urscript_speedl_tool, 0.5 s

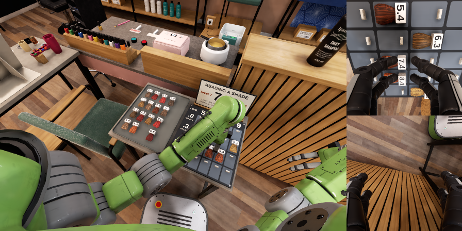R 552 613 158, 0 100 0, -98 0 18, 126, tips 18 -74 147, 18 74 147, -18 74 147, -18 -74 147. L 176 630 270, 2 100 -1, 45 0 89, 22, tips 19 19 147, 18 -19 147, -18 -19 147, -18 19 147. Base. Head 10 56. Camera 688, 0 83 55, 100 0 0

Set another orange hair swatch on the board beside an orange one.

speedl(in_tool([0.000, 0.000, 0.000, 0.00, 0.00, 0.00]), a=5) # right
rq_move(0) # right
set_thumb([0.000, 0.000, 0.000]) # right
set_index([0.000, 0.000, 0.000]) # right
set_middle([0.000, 0.000, 0.000]) # right
set_ring([0.000, 0.000, 0.000]) # right
speedl(in_tool([0.226, 0.019, -0.003, -0.01, 0.01, 0.05]), a=5) # left
rq_move(209) # left
set_thumb([0.000, 0.000, 0.000]) # left
set_index([0.000, 0.000, 0.000]) # left
set_middle([0.000, 0.000, 0.000]) # left
set_ring([0.000, 0.000, 0.000]) # left
set_base([0.000, 0.000, 0.000])
set_head([0.00, 0.00])
